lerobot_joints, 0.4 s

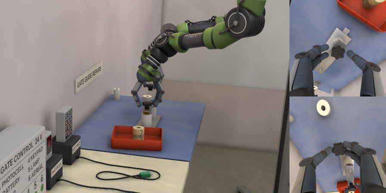R joints -9 -3 81 -13 -40 -160, 495 -171 114, 0 0 -100, -100 7 0, 25, tips 0 -21 144, 12 20 146, -12 22 146. L joints -31 3 73 -40 -61 -102, 463 60 101, -1 -1 -100, 85 52 -1, 45, tips 0 32 145, 12 -30 146, -12 -31 146. Torso joints 839. Base. Camera 161 1812 633, 17 -95 -27, -98 -19 4
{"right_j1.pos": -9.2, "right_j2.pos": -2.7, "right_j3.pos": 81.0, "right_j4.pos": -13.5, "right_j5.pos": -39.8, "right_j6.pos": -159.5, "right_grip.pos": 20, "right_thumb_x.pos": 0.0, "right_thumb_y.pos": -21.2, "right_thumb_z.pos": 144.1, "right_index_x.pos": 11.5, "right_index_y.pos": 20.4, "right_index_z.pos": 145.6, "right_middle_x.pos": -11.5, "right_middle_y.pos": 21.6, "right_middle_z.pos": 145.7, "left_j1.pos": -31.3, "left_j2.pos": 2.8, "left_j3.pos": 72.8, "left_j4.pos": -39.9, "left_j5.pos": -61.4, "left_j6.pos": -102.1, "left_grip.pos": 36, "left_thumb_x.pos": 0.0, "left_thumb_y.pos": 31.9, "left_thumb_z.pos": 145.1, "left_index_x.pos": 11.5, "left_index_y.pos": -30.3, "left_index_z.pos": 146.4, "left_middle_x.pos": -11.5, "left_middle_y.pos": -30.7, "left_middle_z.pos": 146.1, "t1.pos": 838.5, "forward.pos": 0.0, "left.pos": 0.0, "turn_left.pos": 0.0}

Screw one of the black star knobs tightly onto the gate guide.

{"right_j1.pos": -9.2, "right_j2.pos": -2.8, "right_j3.pos": 81.1, "right_j4.pos": -13.4, "right_j5.pos": -39.8, "right_j6.pos": -159.5, "right_grip.pos": 8, "right_thumb_x.pos": 0.0, "right_thumb_y.pos": -1.1, "right_thumb_z.pos": 136.4, "right_index_x.pos": 11.5, "right_index_y.pos": 2.9, "right_index_z.pos": 138.9, "right_middle_x.pos": -11.5, "right_middle_y.pos": 2.8, "right_middle_z.pos": 139.0, "left_j1.pos": -31.2, "left_j2.pos": 14.8, "left_j3.pos": 57.1, "left_j4.pos": -33.9, "left_j5.pos": -93.9, "left_j6.pos": -55.3, "left_grip.pos": 36, "left_thumb_x.pos": 0.0, "left_thumb_y.pos": 32.0, "left_thumb_z.pos": 145.6, "left_index_x.pos": 11.5, "left_index_y.pos": -30.4, "left_index_z.pos": 146.3, "left_middle_x.pos": -11.5, "left_middle_y.pos": -30.9, "left_middle_z.pos": 146.0, "t1.pos": 838.5, "forward.pos": -0.1, "left.pos": -0.1, "turn_left.pos": 0.0}
